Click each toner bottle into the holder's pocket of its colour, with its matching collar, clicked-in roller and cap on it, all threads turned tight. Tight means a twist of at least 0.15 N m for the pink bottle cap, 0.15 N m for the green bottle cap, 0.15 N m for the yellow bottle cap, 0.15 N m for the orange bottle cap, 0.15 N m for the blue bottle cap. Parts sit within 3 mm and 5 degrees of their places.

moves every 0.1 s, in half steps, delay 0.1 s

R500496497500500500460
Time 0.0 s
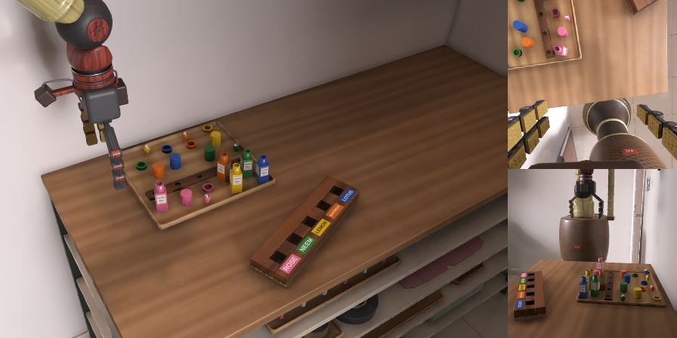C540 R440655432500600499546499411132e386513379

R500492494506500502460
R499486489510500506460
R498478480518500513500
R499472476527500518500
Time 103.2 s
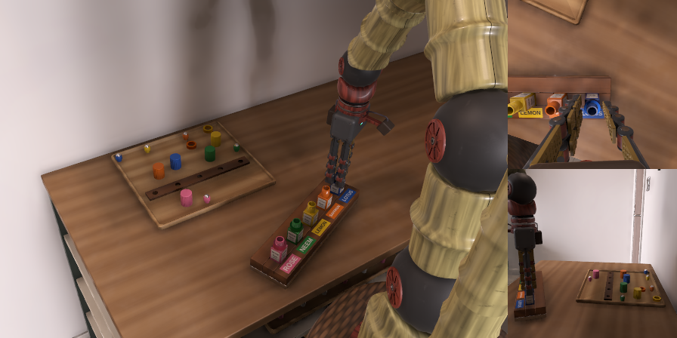C540 R557694479500600499552500585036e564549408

hold
hold
R498466499502500501500
R489440504
R459444518
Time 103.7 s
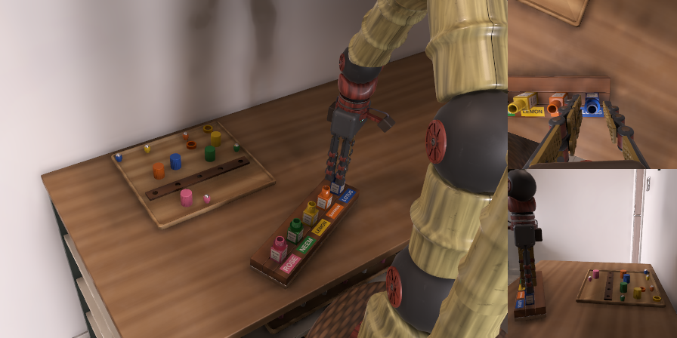C540 R557690480500600500552500585035e564548406

R426472535
R399496551498502499500
R388508558
R384514557502502501500
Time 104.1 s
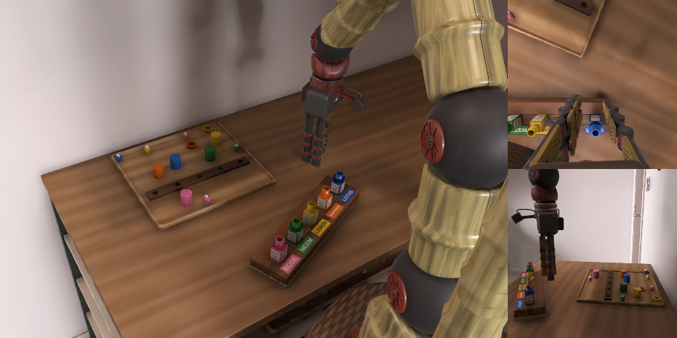C540 R537686490501600499553500585035e555550411

R384514557
R385514555
R384516557500502503500
R383516558
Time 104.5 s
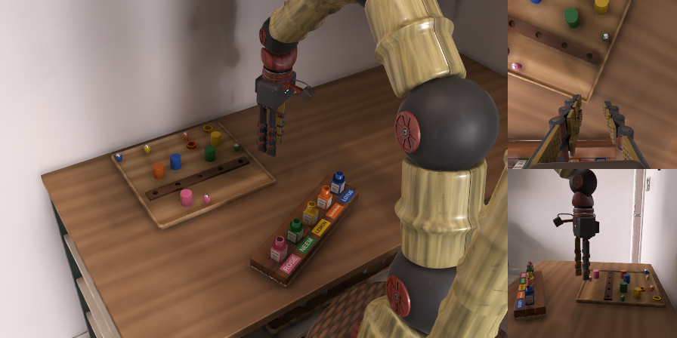C540 R512690503501600499554500584035e543560423

R383518558503502503500
R383516558503502503500
R384516557
R386516558
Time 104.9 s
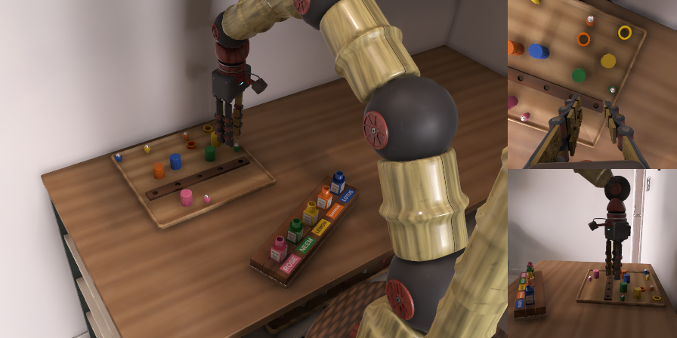C540 R489694514501600500555500584035e532571431

R391518555503502503500
R411530543
R439542529502502501500
R470540514
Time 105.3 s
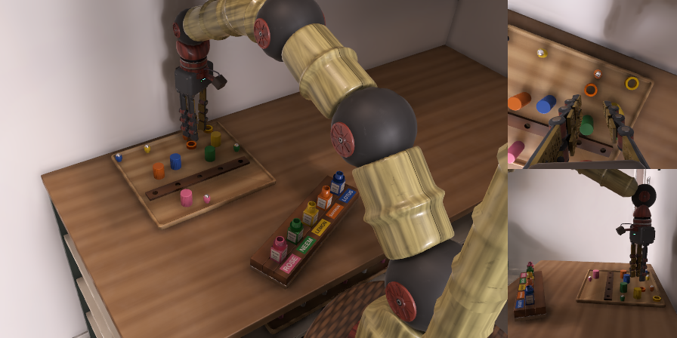C540 R468700525501600500556500583035e519589440

R490530505
R501516498
hold
hold
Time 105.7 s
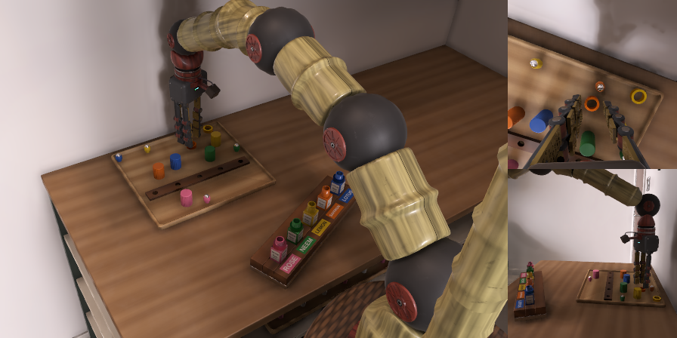C540 R466706526500600500556500583035e516596442

R500496497502500501500
hold
hold
R503506497
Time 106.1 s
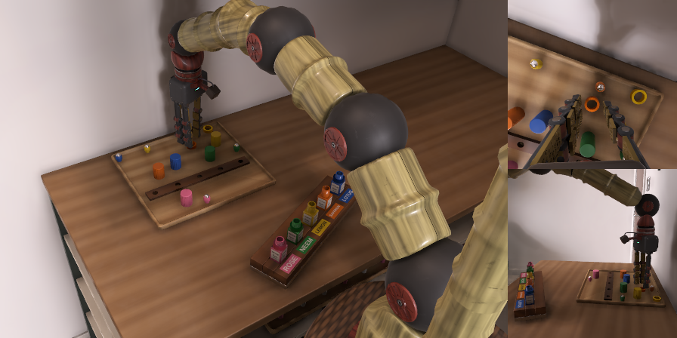C540 R465706526500600501556500583035e517596442

R504514495
R502516494
R500508497
R500504497
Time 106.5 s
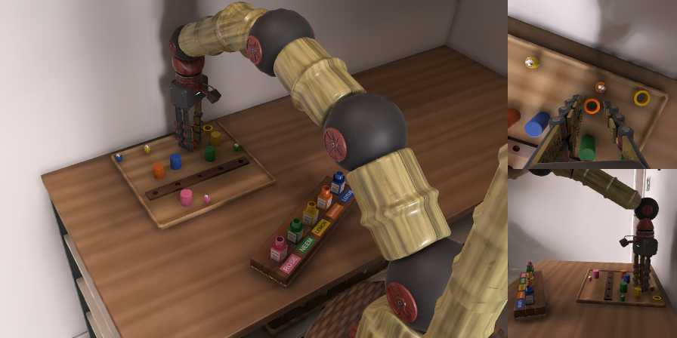C540 R466710526500600501556500583035e516597443

R501500496
R501498496
hold
R501496498500500500486
hold
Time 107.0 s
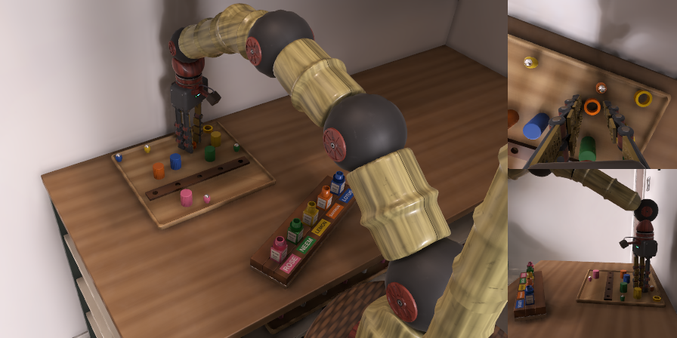C540 R466711526500600501556500583035e516598443

hold
hold
hold
hold
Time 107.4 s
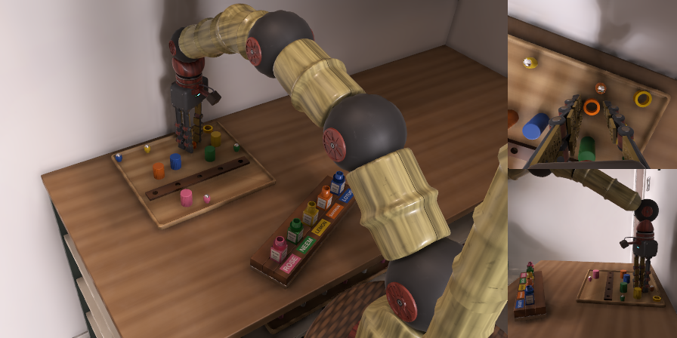C540 R466711526500600501556500583035e516598443

hold
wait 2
R501496496500500500495
hold
hold
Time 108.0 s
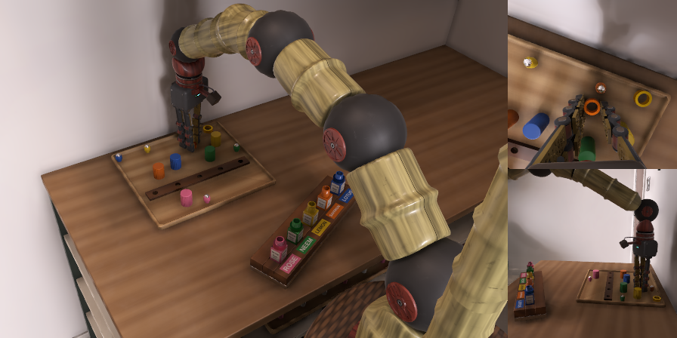C540 R466711526500600500556500583025e516598443

R500496497
hold
hold
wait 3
R503462497
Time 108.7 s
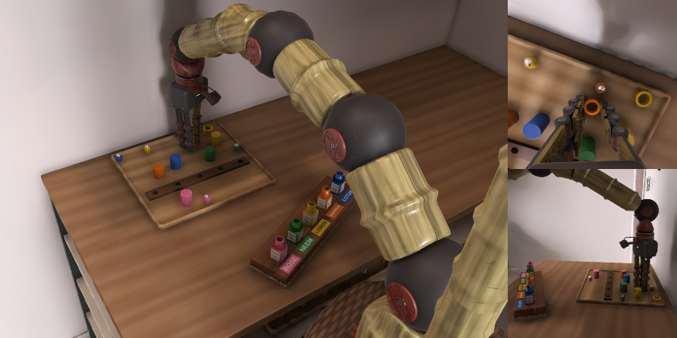C540 R466711526500600500556500583025e516598443

R506430492
R525418479
R550438459
R577456442
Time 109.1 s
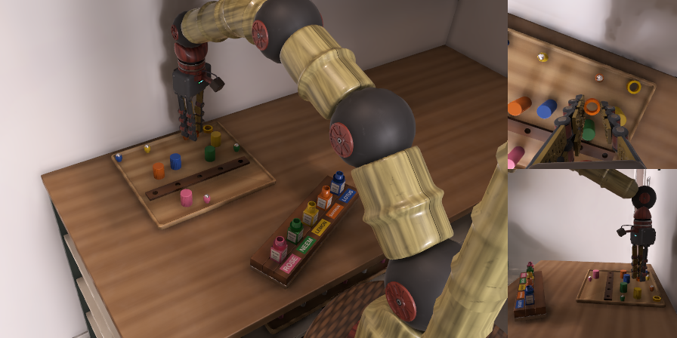C540 R469698523500600501556499583025e519589440

R596470430
R606478422
R606478422
R603478422
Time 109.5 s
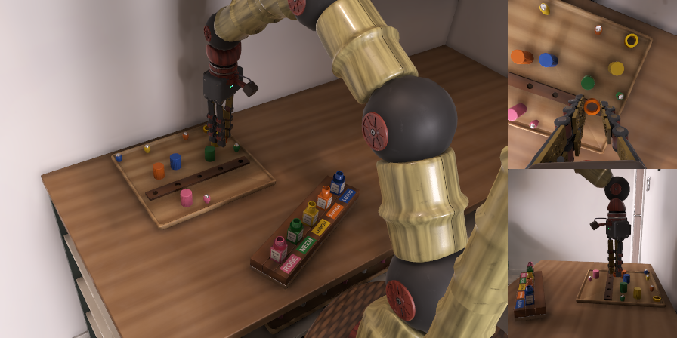C540 R493692507499600501556500583025e534566426

R604478423
R604478423
R606476422
R606476422
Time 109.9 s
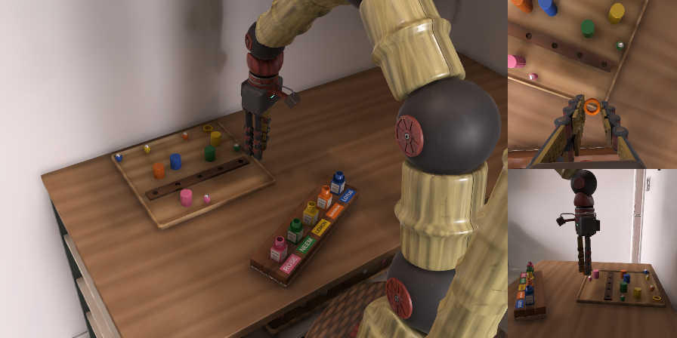C540 R512689492499600501556500583025e543556416

R604478423
R604480423
R599482426
R587490435
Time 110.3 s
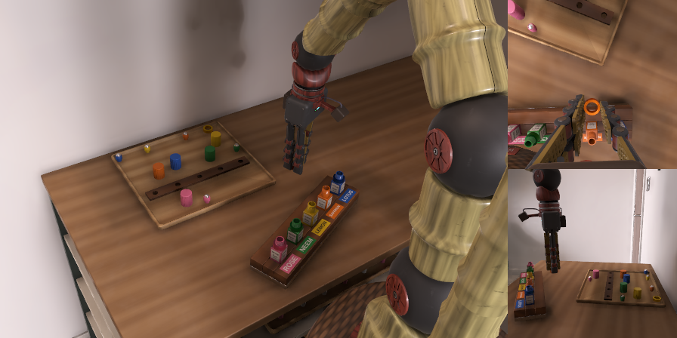C540 R535685476499600501556500583025e555546402

R572498446
R548510465
R525518482
R510514495
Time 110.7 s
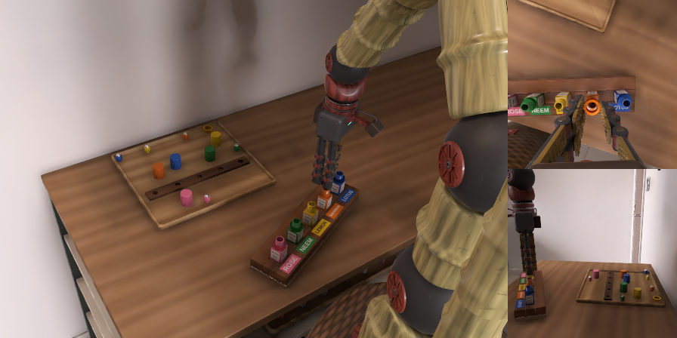C540 R548686466499600501556500583025e562542393

hold
hold
hold
R501498496
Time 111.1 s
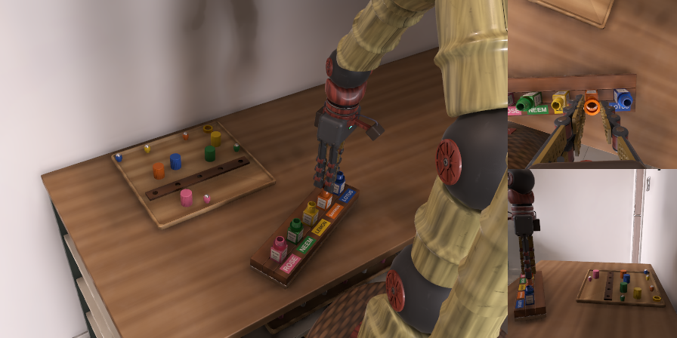C540 R548687466500600500556500583025e562543394

R501504496
R500508497
R500508497
R500508497
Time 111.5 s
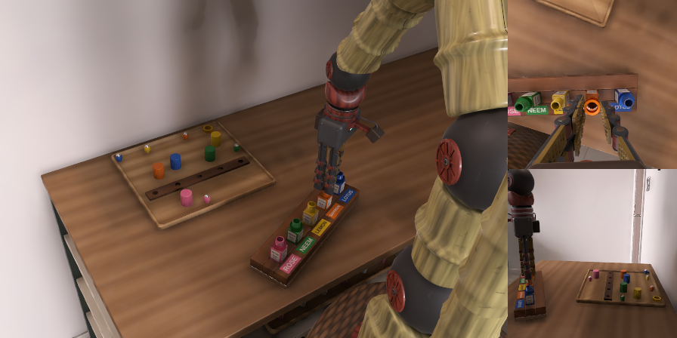C540 R548689466500600500556500583025e562543394

R500508497
R500508497
R500508497
R500508497
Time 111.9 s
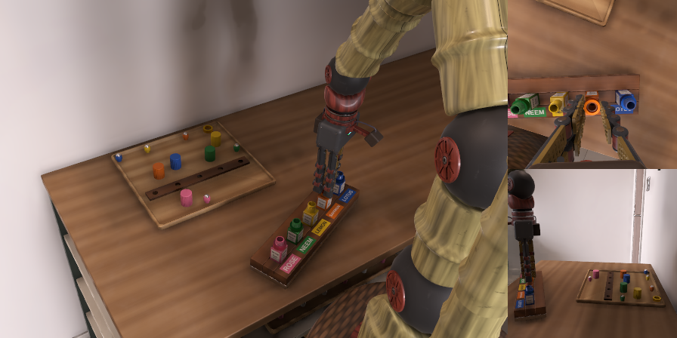C540 R548691466500600500556500583025e561544396

R501508498
R501508498
R500508497
R500504497
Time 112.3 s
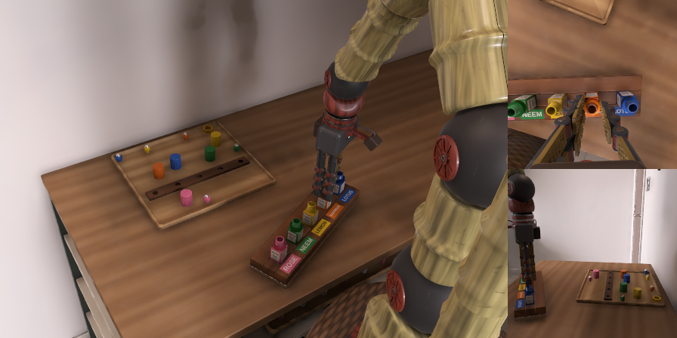C540 R548694466500600500556500583025e561545398

hold
R500496497
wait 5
R503496497500500500510
hold
hold
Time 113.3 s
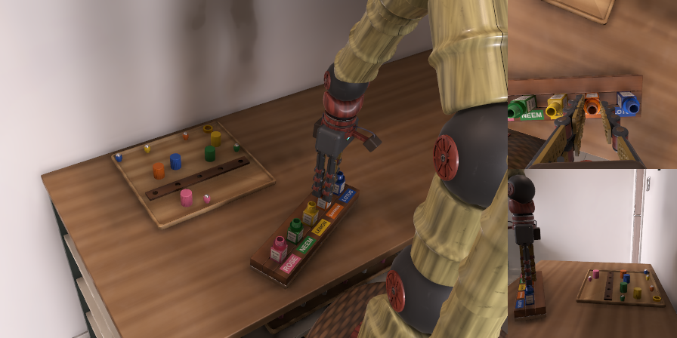C540 R548694466500600500556500583025e561546398

R500498497
hold
hold
hold
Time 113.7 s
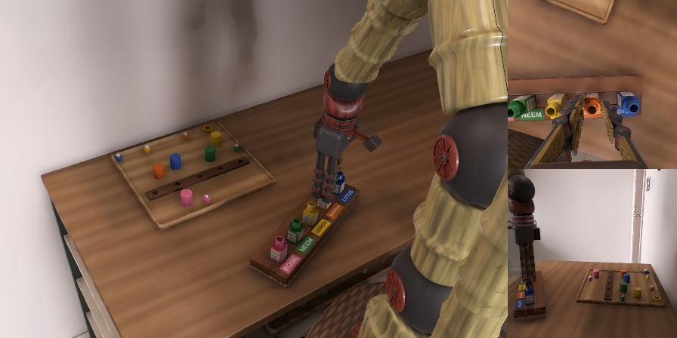C540 R548694466500600500556500583034e561546398

hold
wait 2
R497468500
R492442506503502500503
R474446528503506500500
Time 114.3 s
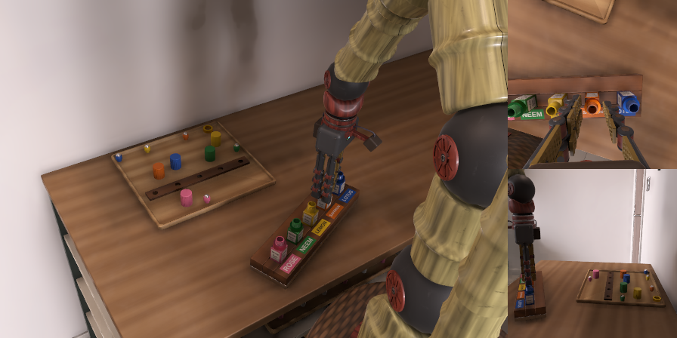C540 R548690466500600500556500583035e561543394

R450470550500510500500
R430492574499510502500
R419506586500510503503
R418510591502510501500
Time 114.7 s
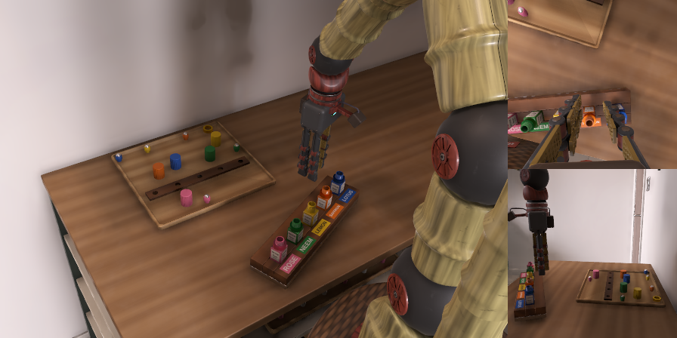C540 R539685476500600501561499579037e557546400

R418512588502510501500
R416512586503510503500
R416512586503508503500
R417512589503508503500
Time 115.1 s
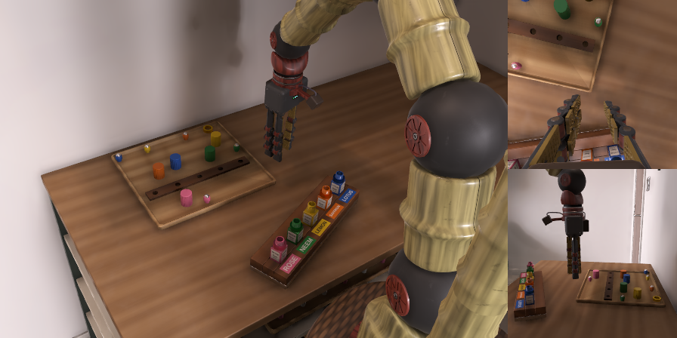C540 R520688496500600501567500575038e548555416

R417514589503510503500
R417514589503510503500
R417512589503510503500
R418514588505510504500
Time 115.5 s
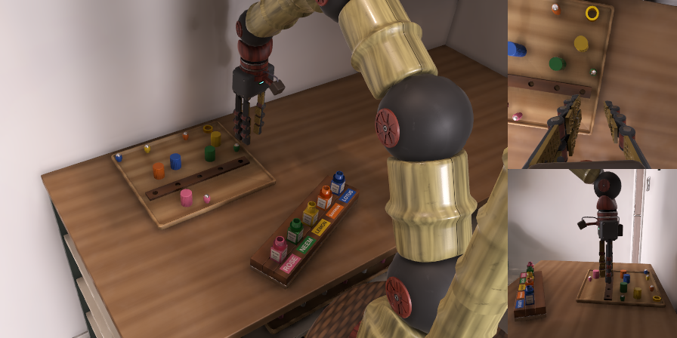C540 R502692516500600501572500570038e538569431

R418514588505510504500
R422512583503508503500
R427512577503508503500
R447526557503508503500
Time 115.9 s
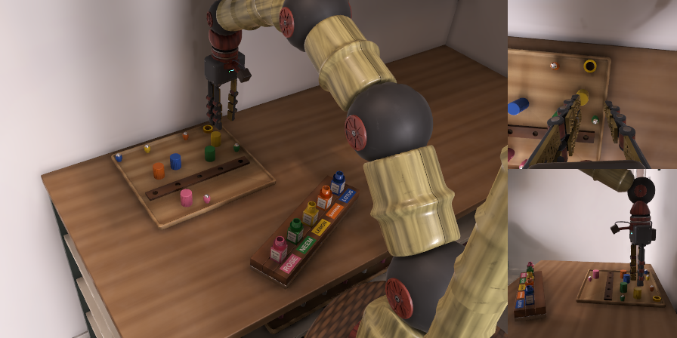C540 R485695535499600502576500565038e528588444

R467540535
R486540517504502501500
R497530503
R501514496
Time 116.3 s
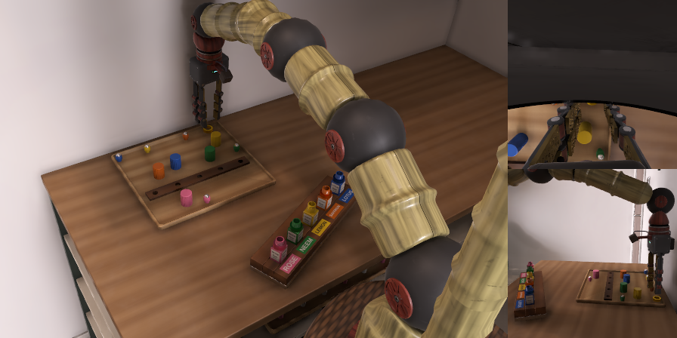C540 R476703544499600503579500561038e522605450

R501502496
hold
hold
R503510497
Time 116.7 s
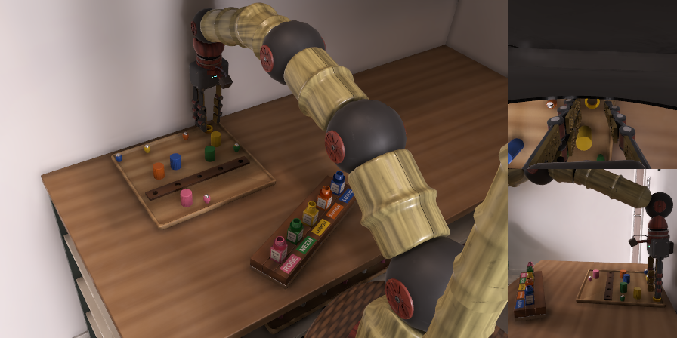C540 R476706544498600504579499561038e522605450

R504520495
R502520494
R500508497500500500500
R501502496
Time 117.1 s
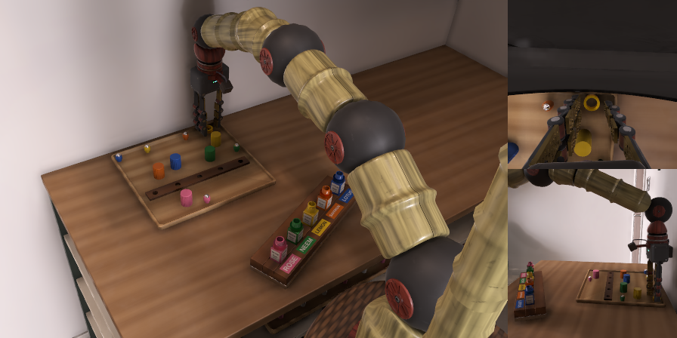C540 R476710544498600503579499561038e522607451

R501502496
hold
hold
R500496497500500500484
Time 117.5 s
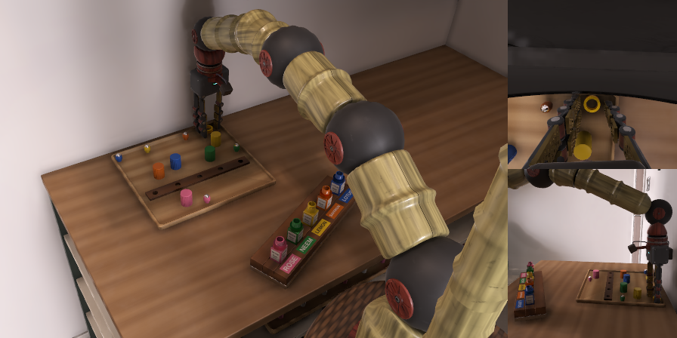C540 R476711544498600503579499561038e522608451

hold
R503496497
hold
hold
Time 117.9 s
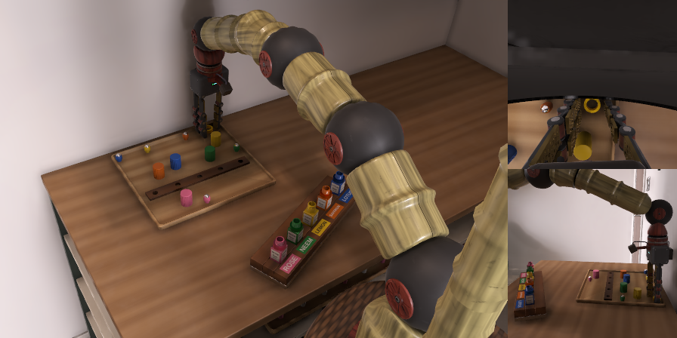C540 R476711544498600503579499561038e522608451

hold
hold
hold
hold
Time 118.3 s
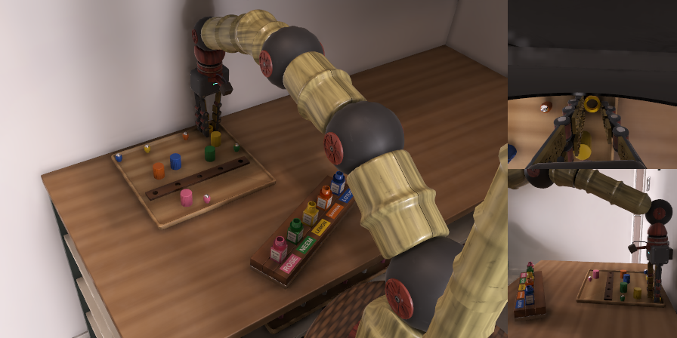C540 R476711544498600503579499561026e522608451

R500496497500500500495
hold
hold
hold
hold
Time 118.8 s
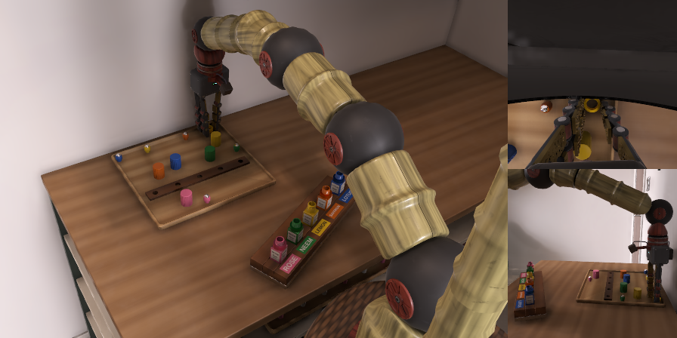C540 R476711544499600503579500562026e522609451

hold
R501462496
R502430494
R514418478
R530436455
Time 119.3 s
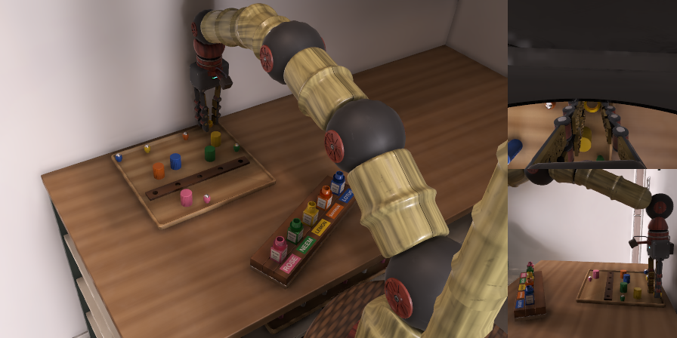C540 R477702543498600503579499561026e524600449

R546456434
R557472417
R566482404
R570480399
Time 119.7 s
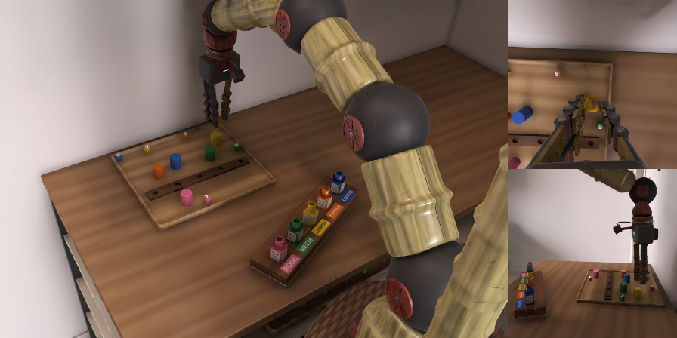C540 R485695531498600504579499562026e529584441

R572480393497500497500
R573480392
R575480393
R573480395496500499500
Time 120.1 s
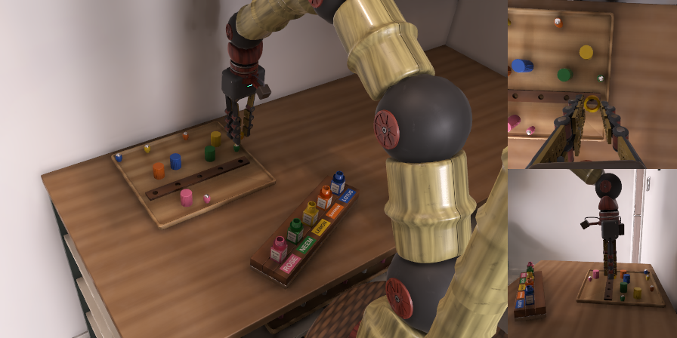C540 R500691509498600504579499562026e538565425

R573480395
R573480395497500497500
R572480393
R572478393497500497500
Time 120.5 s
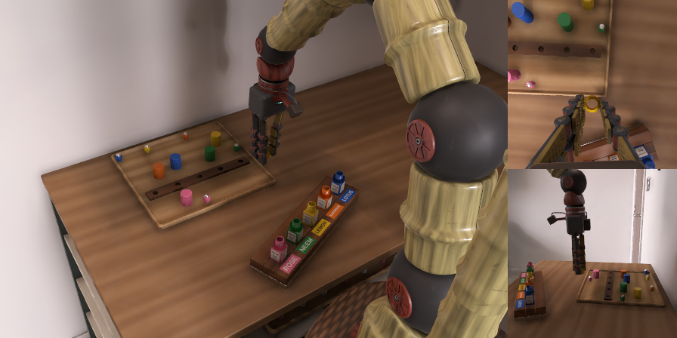C540 R518687484498600503579500562026e550549405

R573482395
R571484398
R565490408497500497500
R555494423
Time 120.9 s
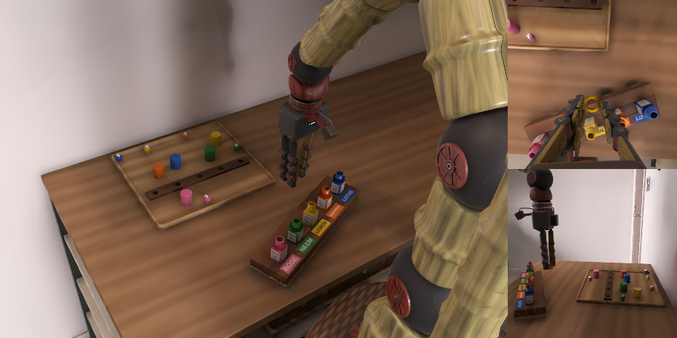C540 R531685464498600502579500562026e557543391

R538508446
R521518468497500497500
R510516488
R504506498
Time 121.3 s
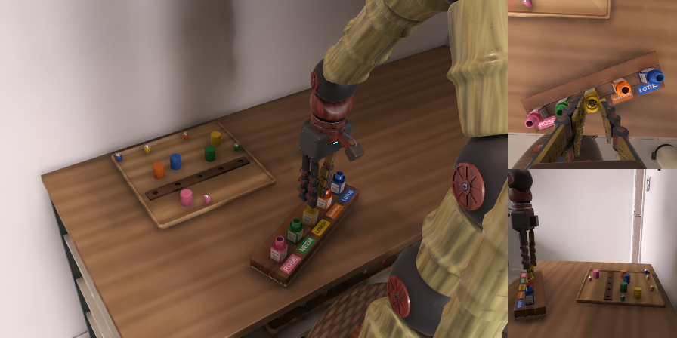C540 R540687451500600501579500562026e560541384

hold
hold
hold
R498500499
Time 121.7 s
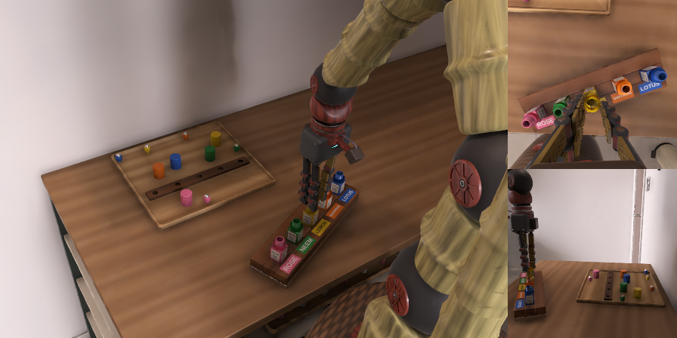C540 R540688451500600500579500562026e560541384

R498504499
R500508497
R500508497
R501508498
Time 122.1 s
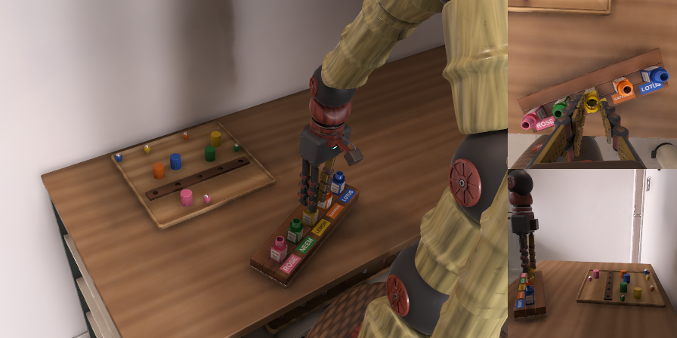C540 R540689451500600500579500562026e560541385

R501508498
R503510497
R500508497
R501508498
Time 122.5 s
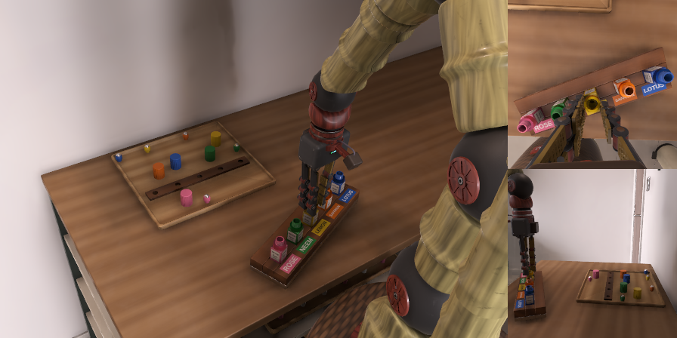C540 R540691451500600500579500562026e559542386

R501508498
R501510498
R500508497
hold
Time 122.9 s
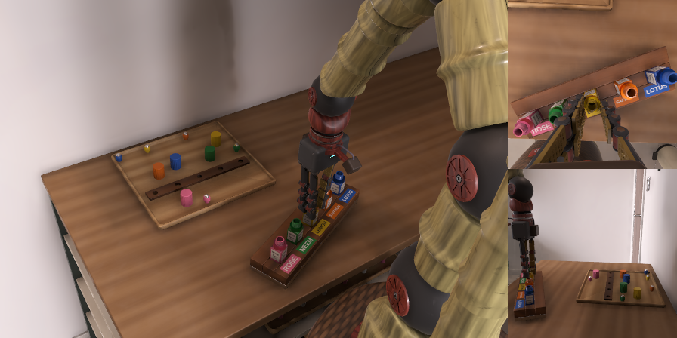C540 R540694452500600500579500562026e559543388

hold
hold
R501500498500500500510
hold
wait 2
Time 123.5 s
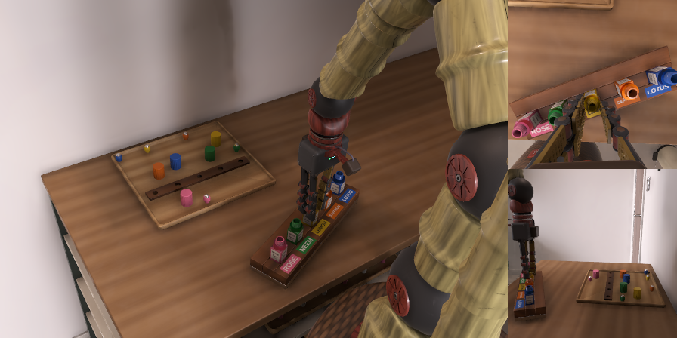C540 R540695451500600500579500562026e559543389

hold
R501496498
hold
hold
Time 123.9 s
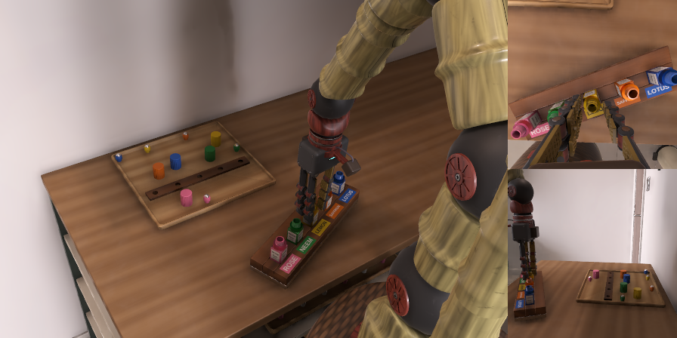C540 R540695451500600500579500562036e559543389

hold
R500468500
R496440507500498500491
R481444531500494500500
